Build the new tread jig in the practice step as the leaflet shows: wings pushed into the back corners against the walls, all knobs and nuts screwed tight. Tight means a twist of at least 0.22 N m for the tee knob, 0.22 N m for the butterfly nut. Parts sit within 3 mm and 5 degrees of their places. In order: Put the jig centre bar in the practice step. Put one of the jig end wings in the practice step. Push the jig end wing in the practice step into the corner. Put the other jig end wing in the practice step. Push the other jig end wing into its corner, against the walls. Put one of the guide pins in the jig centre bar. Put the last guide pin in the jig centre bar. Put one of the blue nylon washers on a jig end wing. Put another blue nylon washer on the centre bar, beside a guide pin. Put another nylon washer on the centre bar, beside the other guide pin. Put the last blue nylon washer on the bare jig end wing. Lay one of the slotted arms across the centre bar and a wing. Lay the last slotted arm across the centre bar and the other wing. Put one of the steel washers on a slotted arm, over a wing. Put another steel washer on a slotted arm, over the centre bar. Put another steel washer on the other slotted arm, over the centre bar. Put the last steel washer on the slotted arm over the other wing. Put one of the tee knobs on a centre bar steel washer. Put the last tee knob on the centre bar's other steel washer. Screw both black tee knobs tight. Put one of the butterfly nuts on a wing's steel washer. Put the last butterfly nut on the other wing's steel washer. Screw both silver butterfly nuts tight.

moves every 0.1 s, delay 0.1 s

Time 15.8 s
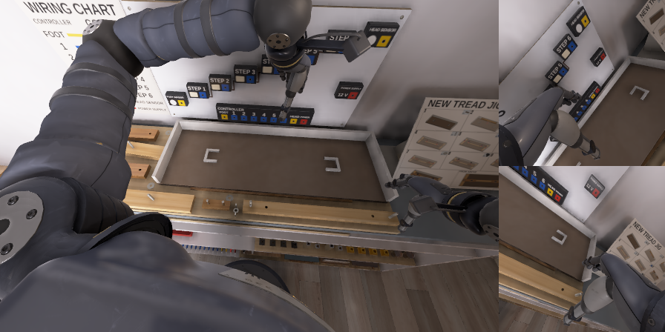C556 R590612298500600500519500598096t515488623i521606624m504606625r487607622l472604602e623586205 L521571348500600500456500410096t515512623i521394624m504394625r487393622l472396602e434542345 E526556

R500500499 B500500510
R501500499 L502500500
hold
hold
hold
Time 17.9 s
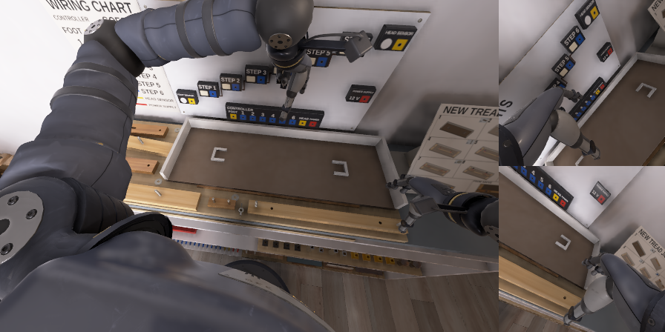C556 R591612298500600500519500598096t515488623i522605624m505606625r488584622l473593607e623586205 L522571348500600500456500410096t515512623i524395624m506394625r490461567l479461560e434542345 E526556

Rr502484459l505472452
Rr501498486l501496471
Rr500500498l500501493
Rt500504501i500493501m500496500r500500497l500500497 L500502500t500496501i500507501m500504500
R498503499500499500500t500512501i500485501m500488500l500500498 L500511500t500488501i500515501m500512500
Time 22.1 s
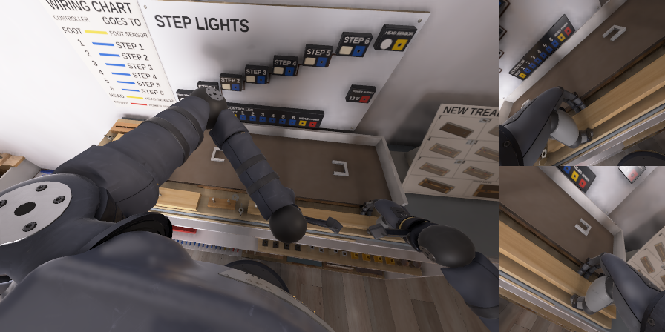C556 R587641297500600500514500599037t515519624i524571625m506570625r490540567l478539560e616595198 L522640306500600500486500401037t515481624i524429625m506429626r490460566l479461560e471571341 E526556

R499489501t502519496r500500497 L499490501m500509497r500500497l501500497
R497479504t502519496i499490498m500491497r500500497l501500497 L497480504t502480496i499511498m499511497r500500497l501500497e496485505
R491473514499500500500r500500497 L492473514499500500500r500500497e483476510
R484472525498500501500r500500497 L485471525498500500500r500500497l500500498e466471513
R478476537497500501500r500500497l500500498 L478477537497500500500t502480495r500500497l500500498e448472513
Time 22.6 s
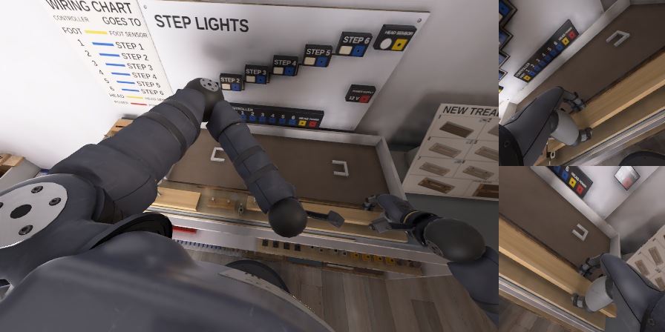C556 R585633299500600500514500599034t515522624i524571625m507571625r490540562l479539555e617595203 L521633308500600500486500401034t515478624i523429625m506429625r490460561l479461555e468565343 E526556

R474483545496500500500 L474483544496500501500e439473509
R471489547496500500500r500501497l500500498 L472489547496500501500r500499497l500499498e435478503
R471493547497500500500 L472493547497500500500e437482497
R472496547497500500500 L472496547497500500500e441486492
R472498547497500501500r499501498l500501499 L472498547497500501500e446490489
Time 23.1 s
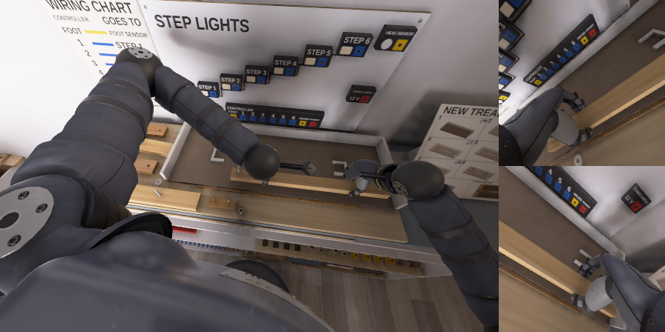C556 R572625322499600493514507599034t515522624i524571625m507571625r491541558l479539553e608604236 L508625330499600493486493401034t515478624i523430626m506430626r491459557l479460552e437552346 E526556

R472501546497500501500 L473501547497500501500r499499499l500499499e454492487
R474506544498500500500 L474506544497500500500e464496487
R479510536498500500500 L479510535498499500500
R485513526r500502499l500501499 L485512526499499500500r500498499
R492516514500500501500 L492514514499500500500
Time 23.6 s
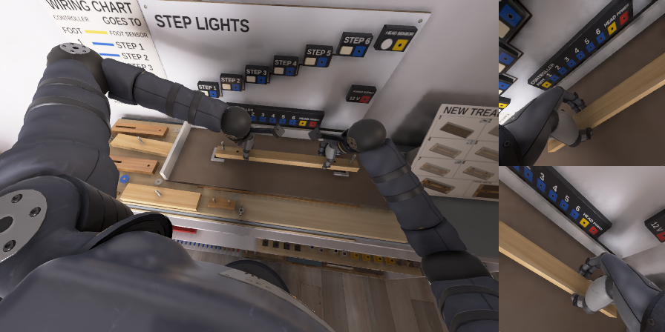C556 R558627345499599487514513598034t515522624i524571625m507571625r490541556l479540552e594602261 L494627354498599487486487402034t515478624i523430626m506430626r490459556l478459551e415549339 E526556

R497514505 L498513506
R500509500 L500508501
hold
hold
hold
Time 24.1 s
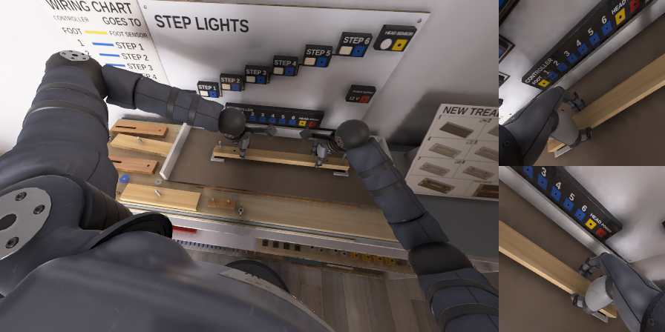C556 R556633349498599486514514598034t515522624i524571625m507571625r490543556l478541551e590603263 L491632358498599486486486402034t515478624i523430626m506430626r490457556l478459551e413551339 E526556

R500502499 L500502499
R500504499500500499500 L500504499
R500504499 L500505499
R499502500
R498500500 L499501501
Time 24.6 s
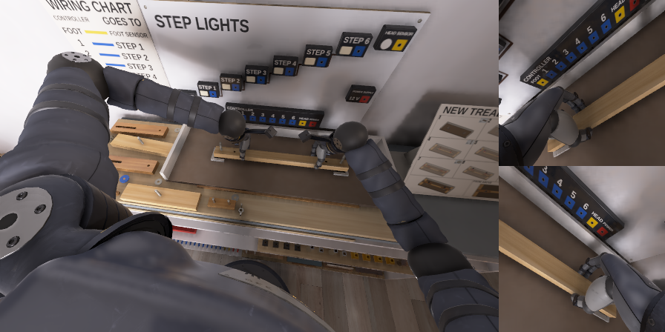C556 R556634349499599486514514598034t515522624i524571625m507571625r490543556l478541551e590604262 L491634358498599486486486402034t515478624i523430626m506430626r490457556l478459551e413552339 E526556

R497500501 L498500502500501499500
R498501501 L498500501500501500500
R499503500501501501500 L500500500500500501500
R500502501501500501500
L501500500501499500500
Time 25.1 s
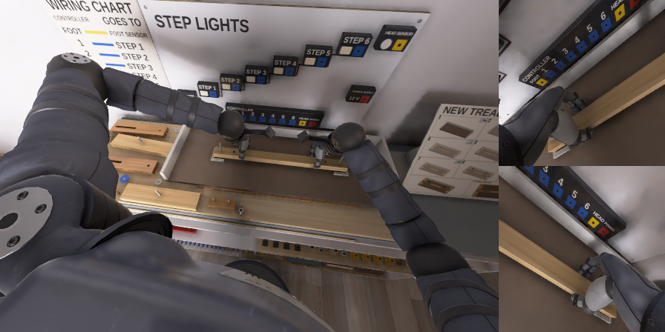C556 R555635349498599487514513598034t515522624i524571625m507571625r490543556l478541551e589604262 L490635358498599486486486402034t515478624i523430626m506430626r490457556l478459551e413552339 E526556

R500501499505500499500 L500501498506499499500
R500503498511500499500 L500503496511500499500
R500504497510499499500 L500505496510500499500e503506501
R500504497507499499500 L501505497506500499500e502504501
R500503498 L500503499e502503500
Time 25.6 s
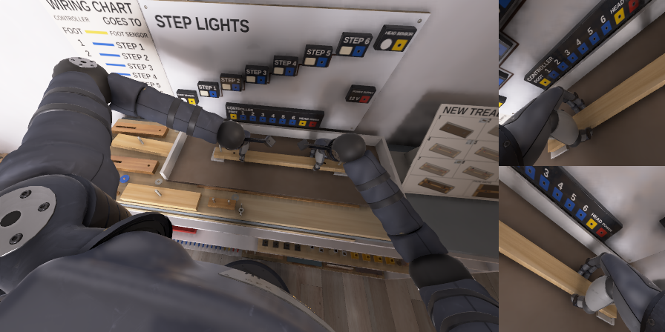C556 R555636349499600498513502599034t515521624i524570625m507570625r490543556l478541551e591607258 L491636358499600498486498401034t515478624i523430626m506430626r490457556l478459551e413554339 E526556

L500501499501500500500e501499501
hold
hold
Rt502515497i500493499m499494498l500501500 Lt501485496i499507498m500507497
Rt500505499i500498499m500498499l500501500 Lt500495499i500502499m500503499
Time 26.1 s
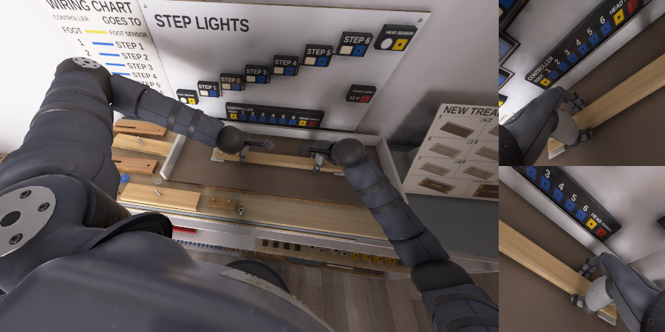C556 R555637348500600501513500599035t515521624i524571625m506571625r490543556l478542551e591608256 L491636358499600501486501401034t515479624i523429625m506429625r490457556l478459551e414554339 E526556

Rt500499500i500501500m500501500l500499500 Lt500501500i500499500m500499500
Rt500498500i500502500m500502500l500499500 Lt500502500i500498500m500498500
Rt500497500i500503500m500503500 Lt500503500i500497500m500497500
Rt500496500i500504500m500504500 Lt500504500i500496500m500496500
Rt500495500i500505500m500505500r500498504l501500501 Lt500505500i500494500m500494500r500502504l500500503
R500500500t500497500l501499505 Lt501503500r500501504l500501503
Rr500498507l501499504 Lr500502507l501502506
Ri500501500m500501500r500500504l501498504
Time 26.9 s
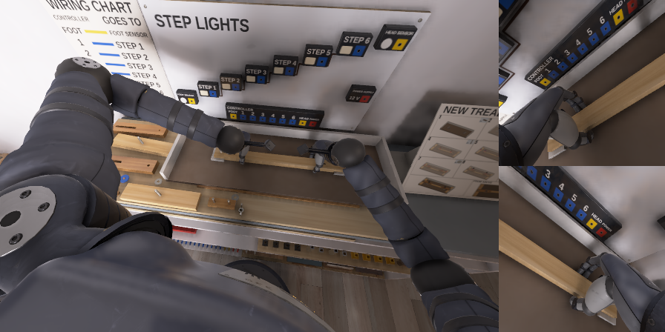C556 R555637348500600501513499599047t515515624i524577625m506577625r490542558l478540552e591608256 L491636357499600501486501401048t515485624i523422625m506422626r490458559l478459553e414554340 E526556

R500499500t500498500i500503500m500503500r500500502l501499504 L500499500t500502500i500498500m500498500r500500504l500500503
R500493500r500500502 L500493500r500500502l500500502
R500486500t500496500i500504500m500504500r500500502l500501503 L500486500t500504500i500497500m500497500r500500502l500500502
R500477500r500500502l500500502 L499477500
R500470500t500496500i500504500m500504500r500500502 L499471500t500504500i500497500m500497500
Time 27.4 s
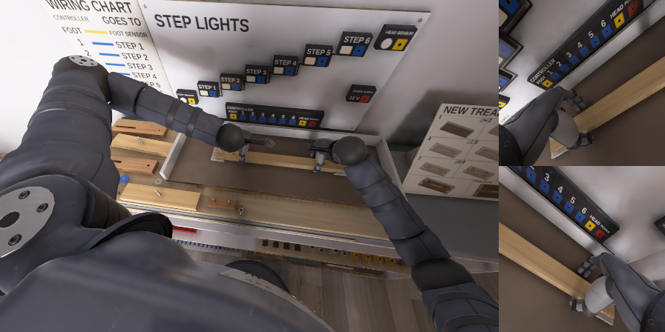C556 R555634348500600501513499599053t515513624i524580625m506581625r490541564l479539558e592607256 L491633357499600501486501401052t515487624i523420625m506419626r490459564l479461558e413553339 E526556

R500468500e505487511 L500469499i500497500m500497500r500501501
R501471498r500499501e506487509 L499471500t500503500i500496500m500497500
R507482491500498500500r500499501 L491482501t500505500i500495500m500495500
R513493482500495500500 L480494503500501501500
R520499472499492500500 L467500505
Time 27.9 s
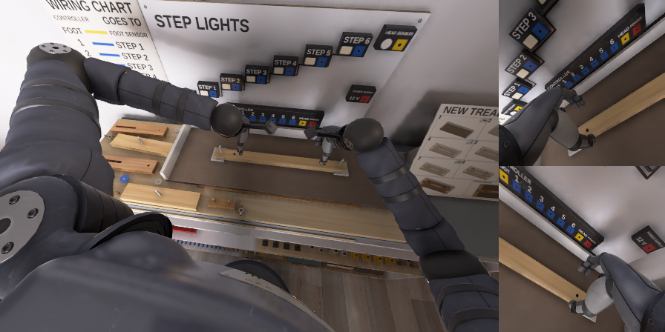C556 R556620347500600501512499599060t515509624i524584625m507584625r490540566l479539560e595602260 L489620358499600501486501401062t515492624i523414625m506415626r490460566l479461559e408547337 E526556

R525498464500490500500 L457500507500501501500
R528499458500488500500 L451500507500501502500e457500465
R531499455500487500500 L448500507500501502500
R532500454499487500500 L447499509501501502500
R532500454499487500500 L446500509501501502500
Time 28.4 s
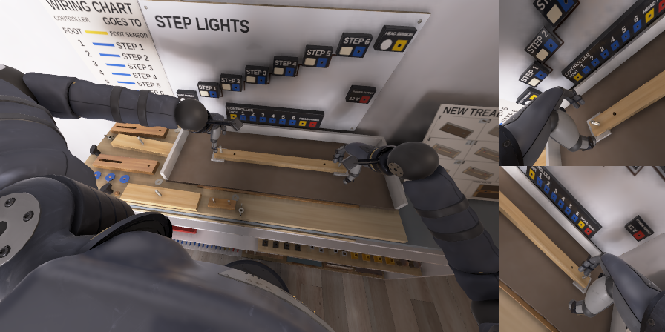C556 R570620328500600501493499600060t515509624i524584625m506584625r490540566l479539560e610601238 L466620361497600501484500401067t515495624i523412625m506412626r490460566l479461559e387549320 E526556

R532500455499487500500 L447500509500501502500
R532500455499487500500 L447501509500501503500
R533500455499487501500 L446501509501502503500e480510456
R533500455500487501500 L446501508e483510457
R532500455500488500500 L447502508500501502500e487509462
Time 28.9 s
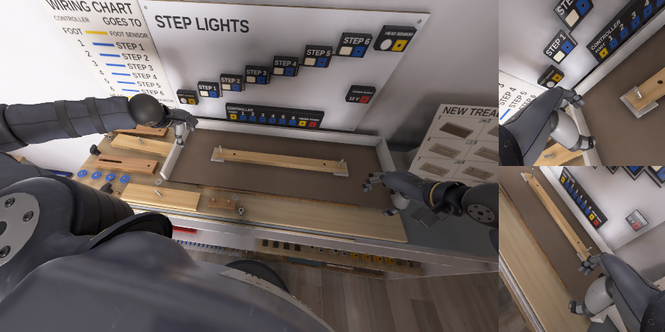C556 R587620303500600500469500595060t515509624i524584625m506584625r490540566l479539560e622587207 L437620366492600502481500402067t515495624i523412625m506412626r490460566l479461559e371553296 E526556

R530500457499488500500 L447504509500501502500e491506469
R525500464499489500500 L447506510501501502500e494505474
R520500472500492500500 L447508509501501503500
R515500480500494500500 L449510509
R511501486499496500500 L452513508500502502500
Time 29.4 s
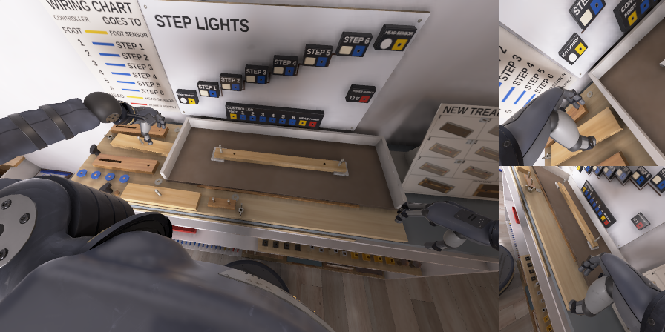C556 R602619283500600501450500587060t515509624i524584625m506584625r490540566l479539560e625559185 L408622371489599503480500402067t515495624i523412625m506412626r490460566l479461559e367556280 E526556

R506501493 L461516506
R502500498 L473518505
L486517503501500501500e501502504
L494514501e501503504
L498508500e500501501
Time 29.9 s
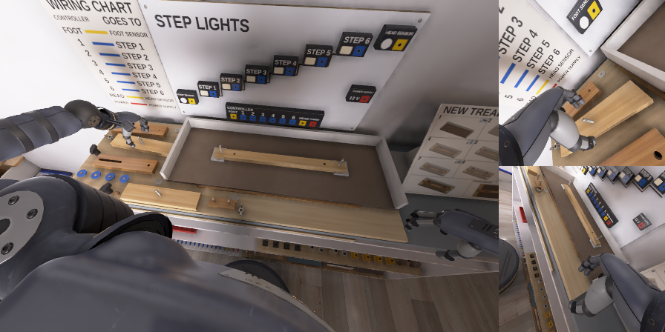C556 R605619279500600500447500585060t515509624i524584625m506584625r490540566l479539560e625552183 L390631374487599503478500403067t515495624i523412625m506412626r490460566l479461559e366555278 E526556

Le500500500
hold
hold
hold
hold
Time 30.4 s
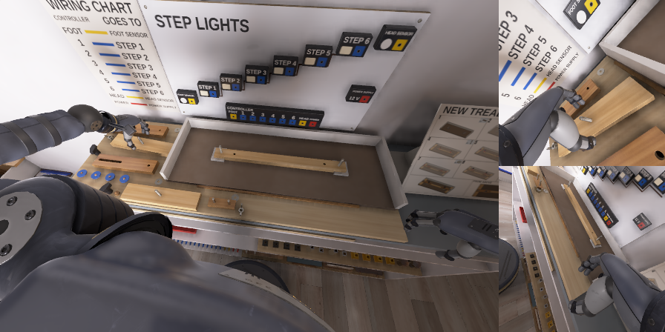C556 R604619279500600500447500585060t515509624i524584625m506584625r490540566l479539560e625552183 L389633374487599504478500403067t515495624i523412625m506412626r490460566l479461559e366555278 E526556

L500505500
L500511500
L499514500
L499515500
L500511500
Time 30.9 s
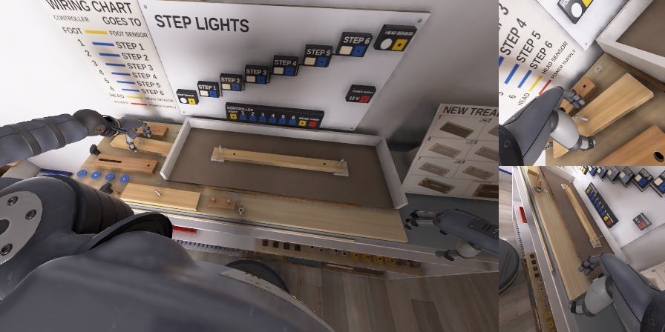C556 R604619279500600500447500585060t515509624i524584625m506584625r490540566l479539560e625552183 L389638374487599503478500402067t515495624i523412625m506412626r490460566l479461559e367555280 E526556

L500507500t500495500i500504500m500504500
L500504500t500494500i500505500m500505500
Lt500494500m500505500
Lt500495500i500505500m500505500
R500500500 Lt500496500i500505500m500505500
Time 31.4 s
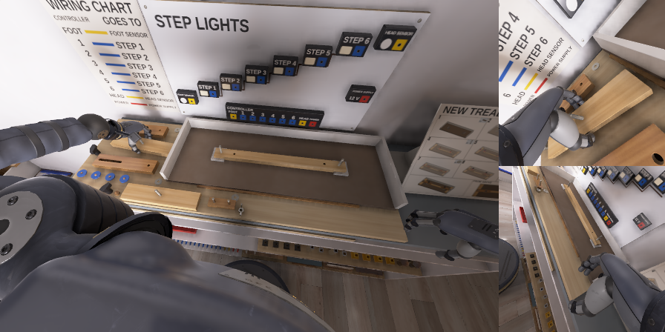C556 R604619279500600500447500585060t515509624i524584625m506584625r490540566l479539560e625552183 L389641374487599504478501403057t515489624i523416625m506417626r490460566l479461559e367555282 E526556

Lt500501500i501500500m501500500
Lt500493500i500502500m500503499r500500499
Lt501485498i500506499m500506498r500500497l500500497
Lt501478497i499510499m500510498l501500497
L500499500t501480497r500500497
L501492500t501479497i499511499m500512498r500500497l501499498
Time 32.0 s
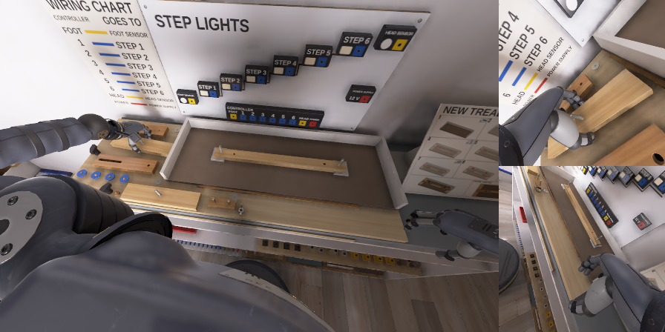C556 R605619279500600500447500585060t515509624i524584625m506584625r490540566l479539560e625552183 L389641374487599503478500403053t515486624i524418625m506418625r490460563l479461557e367555282 E526556

L501484500l500500498
L501474498r500500497l500500498e498503488
L503465495500501500500r500500497l500500498e497503482
L511458491500503500500e497502480
L519456487499505500500m500510498r500499498l500499498
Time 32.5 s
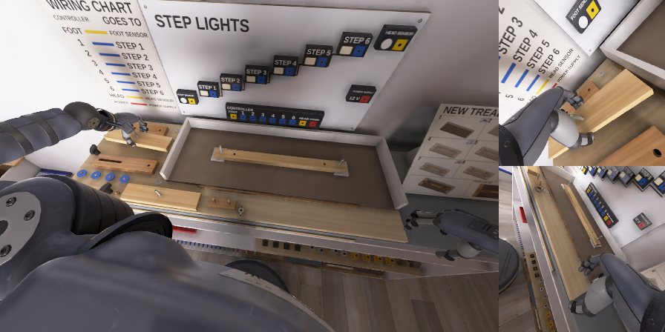C556 R605619279500600500447501585060t515509624i524584625m506584625r490540566l479539560e625552183 L390628373487599504477501403053t515487624i524419625m506419625r490460559l479460554e366555277 E526556

L531462484499507500500
L542473482500509500500
L549485483500510500500t502479497r499499499l500499499e500500501
L552493484500511500500e501502508
L553498485500511500500e502500515
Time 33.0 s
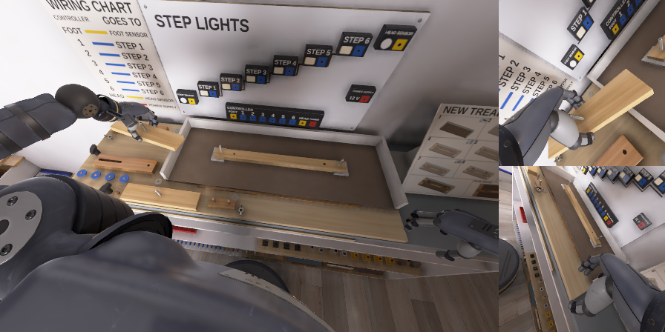C556 R605619279500600500447500585060t515509624i524584625m506584625r490540566l479539560e625552183 L411613364487599506462500407053t515487624i524419625m507419625r490459557l478459552e365555271 E526556

L554500486499511500500r500499499l500500499e502498521
L554500487499511500500e504498527
L555499488500511499500
L554500488500511499500r500498499
L554500488500511500500
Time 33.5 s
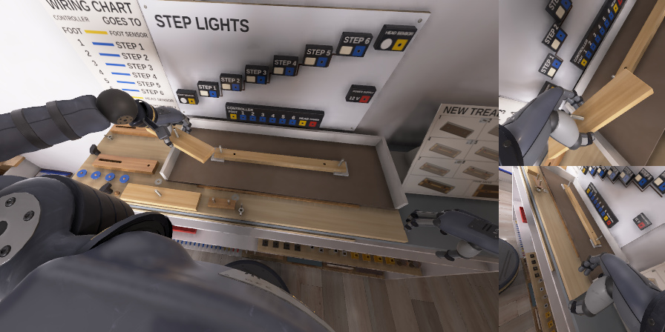C556 R605619279500600500447500585060t515509624i524584625m506584625r490540566l479539560e625552183 L440613357488599508444500417053t516487624i524419625m507419625r490458556l478459551e367554283 E526556

L554500489500510500500
L555499489500511499500
L555499489499511499500
L554499490500511500500
Re499500500 L554499490500511500500e537492548
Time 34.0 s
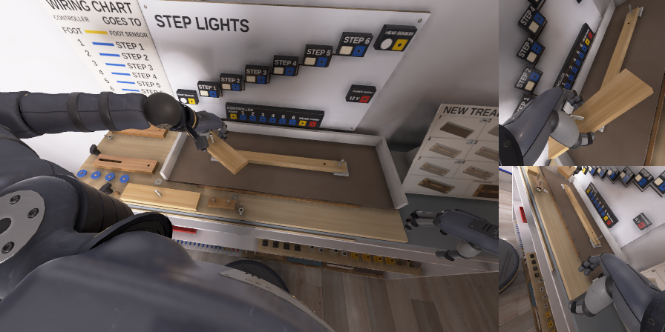C556 R605619279501600500447501585060t515509624i524584625m506584625r490540566l479539560e625552183 L469613351490599510429500430053t516487624i524419625m507419625r490457556l478459551e377551308 E526556

L554500491500511500500e541491546
L554499492500511499500e546492542
L555499491500511499500
L555499491500511499500
L554500491500511500500
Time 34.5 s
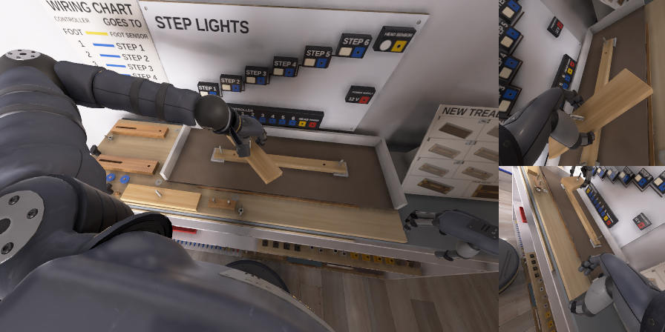C556 R605620279500600500447500585060t515509624i524584625m506584625r490540566l479539560e625552183 L499614347492599511416500446053t516487624i524419625m507419625r490457556l478459551e400548332 E526556

L554499492500510500500e552498524
L554499492500510499500e552496520
L554498492500511499500e552497515
L554498492501511499500e553497511
L554501493500511500500e550500508
